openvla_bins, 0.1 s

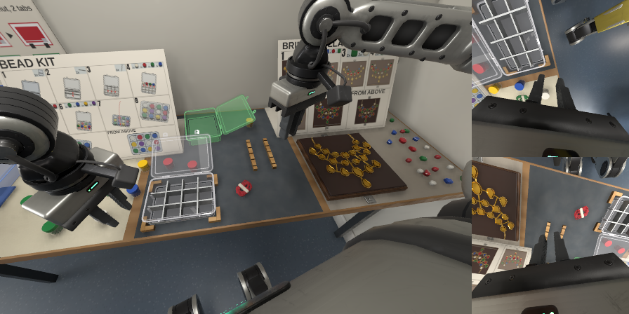R 121 -59 404, 0 66 75, -84 41 -36, 16. L -225 106 334, 0 66 75, -34 70 -62, 24. Base. Head -23 49. Camera 430, 0 -66 -75

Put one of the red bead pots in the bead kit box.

131 126 127 128 127 127 36 137 129 132 128 118 117 57 128 128 128 128 128
